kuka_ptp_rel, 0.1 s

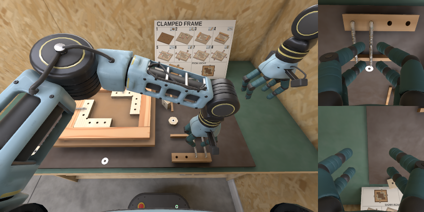R joints 119 70 -107 104 102 -97 -57, 447 -343 196, 0 0 -100, 0 100 0, 57, tips 19 -36 131, 19 36 131, -19 36 131, -19 -36 131. L joints 103 -11 -103 90 103 -75 7, 324 -139 84, 0 0 -100, -1 100 0, 17, tips 19 16 131, 19 -17 131, -19 -16 131, -19 16 131. Torso joints 685. Base. Head 0 52. Camera 128 -3 528, 61 0 -79, 0 -100 0

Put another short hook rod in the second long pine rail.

R: PTP_REL {A1 -0.06, A2 0.06, A3 -0.04, A4 0.08, A5 -0.06, A6 0.10, A7 0.01}
R: GRIP(57.0)
L: PTP_REL {A1 -0.67, A2 -0.45, A3 -1.32, A4 -0.29, A5 -0.53, A6 1.23, A7 0.07}
L: GRIP(16.5)
SET_torso({t1 0.8})
